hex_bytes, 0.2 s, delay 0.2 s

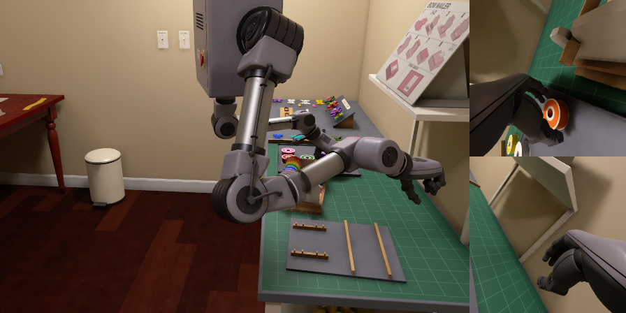R 464 453 870, 41 91 9, 80 -41 44, 30, tips 15 24 124, 22 69 125, 5 69 126, -11 40 66, -27 38 59. L 380 637 1483, 22 92 32, -82 0 58, 68, tips 15 -4 125, 24 -88 126, 5 -87 126, -11 -40 66, -27 -38 59. Base. Camera 670, 0 38 93, 100 0 0

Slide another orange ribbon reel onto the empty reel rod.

800800800800800800B1280080080080080080080080080080080080080080080080080080080080080099C8008018008008008008007F3801800800800800800800800800800
